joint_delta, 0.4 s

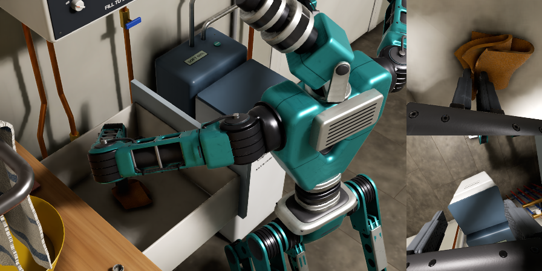R joints 103 52 -84 117 -75 101 -113, 380 -195 1018, 0 0 -100, 0 100 0, 94. L joints 64 56 -99 82 79 -60 113, 432 363 669, -4 1 -100, -99 11 4, 14. Torso joints 152. Camera -669 788 2041, 59 -38 -71, -54 -84 0

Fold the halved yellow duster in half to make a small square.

R501500501499501501500500 L534568497606475485545495 T499
